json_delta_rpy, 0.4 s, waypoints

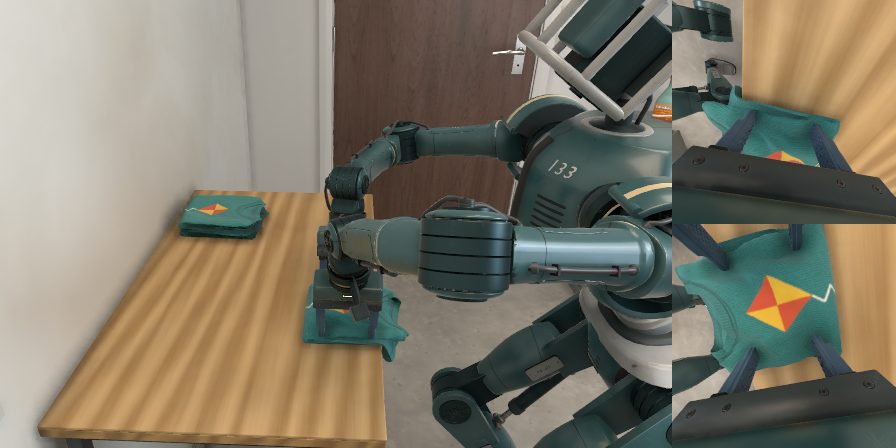R 437 -53 783, -1 20 -98, 100 -1 -1, 73. L 434 69 782, 0 -19 -98, 100 -1 1, 75. Base. Camera 434 819 1373, 2 -89 -46, -100 -3 1

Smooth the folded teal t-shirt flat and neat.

{"right": {"position": {"x": -0.9, "y": -4.0, "z": 30.7}, "rotation": {"roll": -0.2, "pitch": -1.5, "yaw": 0.0}, "grip": 0.71}, "left": {"position": {"x": 0.0, "y": 5.5, "z": 30.0}, "rotation": {"roll": -0.1, "pitch": -1.2, "yaw": 0.0}, "grip": 0.71}, "base": {"forward": 0.2, "left": 0.0, "turn_left": 0.0}}
